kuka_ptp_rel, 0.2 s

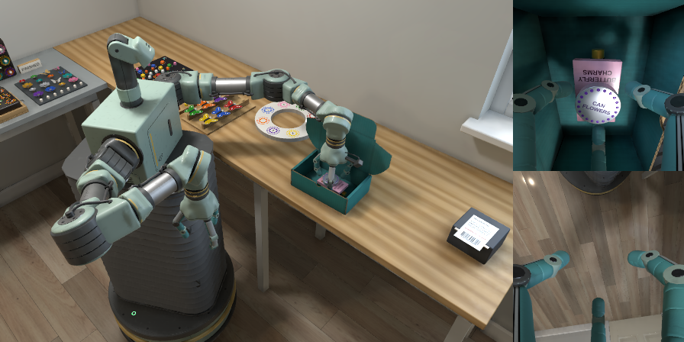R joints 134 62 -115 134 147 -106 83, 331 -281 159, 0 0 -100, 96 29 0, 79, tips 0 -48 147, 41 24 147, -41 23 146. L joints 93 17 -92 60 -123 110 -80, 626 129 51, 0 0 -100, 5 -100 0, 72, tips 0 44 146, 38 -22 146, -38 -22 146. Torso joints 245. Base. Camera 676 -961 1032, -20 72 -66, 97 25 -3

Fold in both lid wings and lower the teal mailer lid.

R: GRIP(78.8)
L: PTP_REL {A1 0.39, A2 0.06, A3 -0.03, A4 0.27, A5 0.10, A6 0.36, A7 0.03}
L: GRIP(73.0)
